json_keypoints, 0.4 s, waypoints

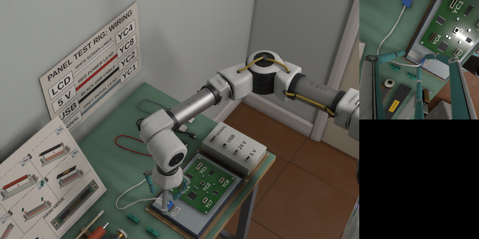R 544 28 60, 6 -6 -100, -99 16 -7, 54, tips 0 -51 199, 22 12 199, -21 13 199. Base. Camera 142 731 1437, 29 -56 -78, -89 -46 0
{"arm": {"points": [537.1, 35.8, 179.6, 580.8, 22.5, 62.6, 507.7, 34.1, 57.5], "thumb": [0.0, -51.1, 199.5], "index": [21.7, 11.8, 199.5], "middle": [-21.3, 12.6, 199.5]}, "base": [0.0, 0.0, 0.000]}

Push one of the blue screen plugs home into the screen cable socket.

{"arm": {"points": [539.2, 49.1, 180.5, 581.8, 26.0, 64.6, 508.4, 37.1, 59.3], "thumb": [0.0, -51.6, 199.7], "index": [22.3, 11.5, 199.0], "middle": [-21.1, 12.6, 199.5]}, "base": [0.0, 0.4, -0.001]}
